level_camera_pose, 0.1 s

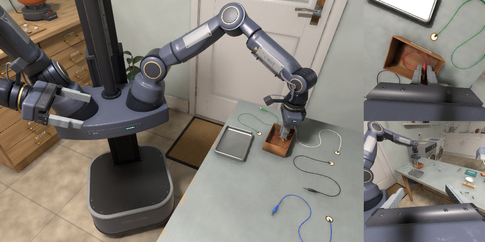R -255 404 517, 92 38 11, 14 -6 -99, 110. L 371 651 691, 0 100 0, 17 0 99, 13. Camera 681, 0 65 76, 100 0 0
R436601379592538511514494401110 L593663423500600500517500599013

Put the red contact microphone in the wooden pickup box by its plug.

L593663423500600500516500599021
